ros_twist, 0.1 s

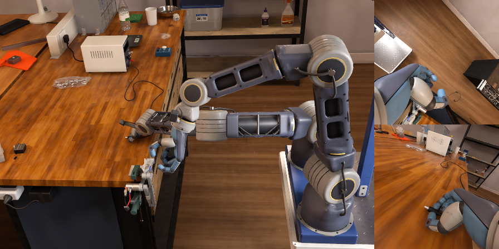R 889 -313 998, 53 0 -85, -1 -100 0, 4, tips 15 23 90, 16 44 91, 5 36 62, -8 34 55. L 681 211 1302, 88 20 -43, 47 -26 84, 14, tips 14 -20 90, 14 -58 92, 5 -36 62, -9 -34 56. Camera 476 1069 2003, 11 -82 -56, -99 -9 -6

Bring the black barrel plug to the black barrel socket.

right_twist: {linear: {x: 0.000, y: 0.000, z: 0.000}, angular: {x: 0.00, y: 0.00, z: 0.00}}
right_gripper: {position: 0.002}
right_thumb: {thumb_x: 0.003, thumb_y: 0.032, thumb_z: -0.010}
right_index: {index_x: 0.008, index_y: 0.000, index_z: -0.013}
right_middle: {middle_x: -0.007, middle_y: -0.001, middle_z: -0.012}
right_ring: {ring_x: 0.000, ring_y: 0.000, ring_z: 0.000}
left_twist: {linear: {x: 0.000, y: 0.000, z: 0.000}, angular: {x: 0.00, y: 0.00, z: 0.00}}
left_gripper: {position: 0.015}
left_thumb: {thumb_x: 0.000, thumb_y: 0.000, thumb_z: 0.000}
left_index: {index_x: 0.000, index_y: 0.000, index_z: 0.000}
left_middle: {middle_x: 0.000, middle_y: 0.000, middle_z: 0.000}
left_ring: {ring_x: 0.000, ring_y: 0.000, ring_z: 0.000}
